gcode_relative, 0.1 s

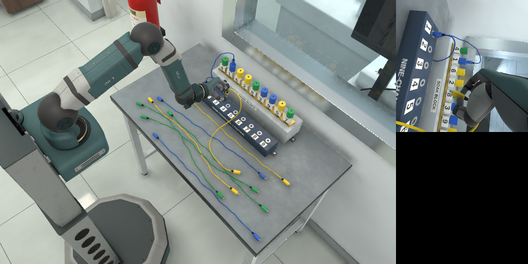R 695 -116 962, 56 -60 -58, 80 56 19, 3, tips 19 34 106, 18 59 107, 7 45 63. Base. Camera -66 -766 2125, 38 42 -82, 74 -68 -1

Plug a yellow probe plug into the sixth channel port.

G91 G1 X4.4 Y-17.7 Z-2.9 A-4.0 B-0.1 C0.0 S0.0
